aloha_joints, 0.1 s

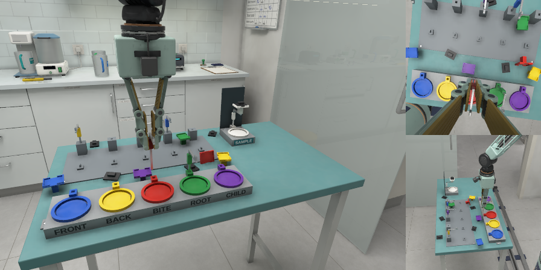R joints 48 20 123 1 36 -49, 427 -435 140, 2 0 -100, -1 -100 0, 11. Torso joints 72. Base. Camera -153 -353 411, 85 -33 -41, -35 -94 2
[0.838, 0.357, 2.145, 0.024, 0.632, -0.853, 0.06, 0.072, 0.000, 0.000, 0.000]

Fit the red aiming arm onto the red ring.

[0.841, 0.359, 2.149, 0.024, 0.626, -0.855, 0.04, 0.072, 0.000, 0.000, 0.000]
